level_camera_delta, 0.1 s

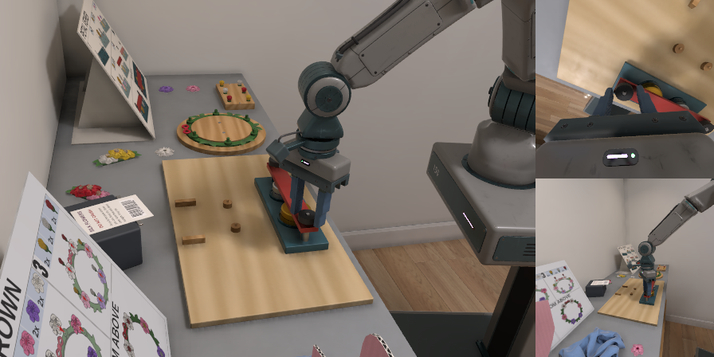R 104 503 758, 0 100 0, -72 0 69, 42. Camera 586, 3 50 86, 100 -7 0

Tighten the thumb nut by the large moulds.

R500500500500441500500
